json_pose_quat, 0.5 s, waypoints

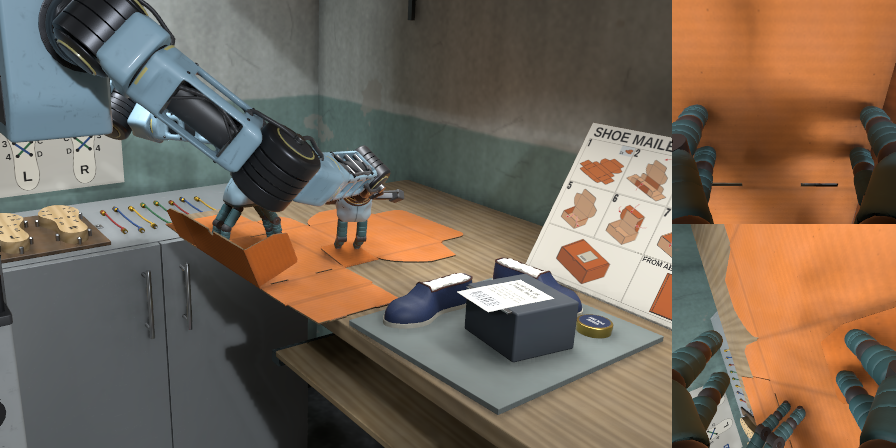R 577 -44 937, 32 71 -62, -27 -56 -78, 90, tips 19 -53 131, 19 53 131, -19 51 132, -19 -53 131. L 412 59 887, 0 0 -100, -100 -4 0, 112, tips 19 64 131, 19 -65 132, -19 -65 132, -19 63 132. Base. Camera -213 -1201 1376, 53 79 -31, 84 -55 1
{"right": {"position": [0.577, -0.044, 0.937], "rotation": [0.426, -0.879, 0.195, -0.089], "gripper": 0.090, "thumb": [0.019, -0.053, 0.131], "index": [0.019, 0.053, 0.131], "middle": [-0.019, 0.051, 0.132], "ring": [-0.019, -0.053, 0.131]}, "left": {"position": [0.412, 0.059, 0.887], "rotation": [0.000, 0.720, -0.694, -0.001], "gripper": 0.112, "thumb": [0.019, 0.064, 0.131], "index": [0.019, -0.065, 0.132], "middle": [-0.019, -0.065, 0.132], "ring": [-0.019, 0.063, 0.132]}, "base": [0.000, 0.000, 0.000]}

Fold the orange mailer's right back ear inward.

{"right": {"position": [0.577, -0.041, 0.930], "rotation": [0.426, -0.879, 0.195, -0.090], "index": [0.019, 0.053, 0.130], "middle": [-0.019, 0.055, 0.131]}, "left": {"position": [0.414, 0.065, 0.903], "rotation": [0.001, 0.719, -0.695, -0.001], "thumb": [0.019, 0.065, 0.132], "index": [0.019, -0.066, 0.131], "ring": [-0.019, 0.065, 0.132]}}
